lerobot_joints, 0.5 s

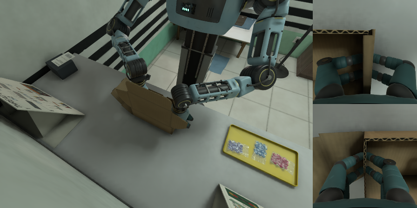R joints 39 29 -60 98 45 -92 -34, 445 -112 26, 6 0 -100, 1 100 0, 0, tips 19 -7 129, 19 6 130, -19 6 127, -19 -6 127. L joints 39 21 -58 86 48 -96 -41, 442 97 10, -10 0 -99, 1 100 0, 5, tips 19 13 106, 19 -8 103, -19 -8 103, -19 12 104. Torso joints 793. Base. Camera 793 178 653, -50 -28 -82, -48 88 -1
{"right_j1.pos": 38.9, "right_j2.pos": 29.3, "right_j3.pos": -60.3, "right_j4.pos": 97.7, "right_j5.pos": 44.7, "right_j6.pos": -92.1, "right_j7.pos": -34.4, "right_grip.pos": 0, "right_thumb_x.pos": 18.6, "right_thumb_y.pos": -6.5, "right_thumb_z.pos": 129.5, "right_index_x.pos": 18.6, "right_index_y.pos": 5.6, "right_index_z.pos": 129.9, "right_middle_x.pos": -18.6, "right_middle_y.pos": 6.4, "right_middle_z.pos": 127.4, "right_ring_x.pos": -18.6, "right_ring_y.pos": -6.4, "right_ring_z.pos": 127.4, "left_j1.pos": 39.5, "left_j2.pos": 21.5, "left_j3.pos": -57.8, "left_j4.pos": 85.5, "left_j5.pos": 47.9, "left_j6.pos": -96.3, "left_j7.pos": -41.2, "left_grip.pos": 4, "left_thumb_x.pos": 18.5, "left_thumb_y.pos": 12.9, "left_thumb_z.pos": 106.0, "left_index_x.pos": 18.6, "left_index_y.pos": -8.0, "left_index_z.pos": 103.1, "left_middle_x.pos": -18.6, "left_middle_y.pos": -8.0, "left_middle_z.pos": 103.1, "left_ring_x.pos": -18.6, "left_ring_y.pos": 12.4, "left_ring_z.pos": 104.0, "t1.pos": 792.5, "forward.pos": 0.0, "left.pos": 0.0, "turn_left.pos": 0.0}

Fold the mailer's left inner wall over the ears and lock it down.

{"right_j1.pos": 38.9, "right_j2.pos": 28.8, "right_j3.pos": -60.5, "right_j4.pos": 97.2, "right_j5.pos": 44.4, "right_j6.pos": -92.0, "right_j7.pos": -34.2, "right_grip.pos": 0, "right_thumb_x.pos": 18.9, "right_thumb_y.pos": 16.8, "right_thumb_z.pos": 114.7, "right_index_x.pos": 18.6, "right_index_y.pos": -29.8, "right_index_z.pos": 100.9, "right_middle_x.pos": -18.6, "right_middle_y.pos": -19.3, "right_middle_z.pos": 109.6, "right_ring_x.pos": -18.6, "right_ring_y.pos": 18.5, "right_ring_z.pos": 110.6, "left_j1.pos": 38.5, "left_j2.pos": 27.3, "left_j3.pos": -53.3, "left_j4.pos": 98.5, "left_j5.pos": 49.6, "left_j6.pos": -96.3, "left_j7.pos": -38.6, "left_grip.pos": 29, "left_thumb_x.pos": 18.5, "left_thumb_y.pos": 24.2, "left_thumb_z.pos": 108.7, "left_index_x.pos": 18.6, "left_index_y.pos": -24.9, "left_index_z.pos": 108.5, "left_middle_x.pos": -18.6, "left_middle_y.pos": -25.0, "left_middle_z.pos": 108.6, "left_ring_x.pos": -18.6, "left_ring_y.pos": 25.2, "left_ring_z.pos": 109.3, "t1.pos": 792.3, "forward.pos": -0.1, "left.pos": 0.0, "turn_left.pos": 0.0}
